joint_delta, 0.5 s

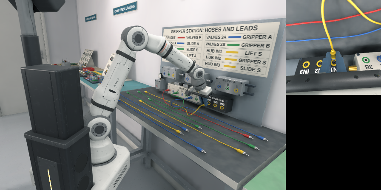R joints 47 20 100 11 31 -20, 495 -440 68, 40 -29 -87, 58 81 0, 11. Torso joints 345. Base. Camera -528 -422 408, 90 32 -30, 34 -94 2

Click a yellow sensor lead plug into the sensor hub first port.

R498513475499512500489 B500500500
